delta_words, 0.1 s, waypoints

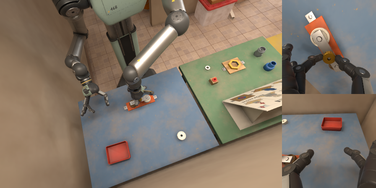R -321 756 258, 36 57 -74, -90 0 -43, 72, tips 0 -46 145, 23 100 131, 0 44 146, -23 100 131. L -100 832 329, 0 100 0, -25 0 -97, 25, tips 0 22 144, 23 -87 141, 0 -20 146, -23 -85 142. Base. Camera 903, -10 91 40, 99 11 0

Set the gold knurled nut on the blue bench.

R right 0 tipaway 0 open 1t500500500i500503497m500500500r500503497 L down 1 ccw 41 close 14t500490497i500508504m500518493r500496498 B500500500
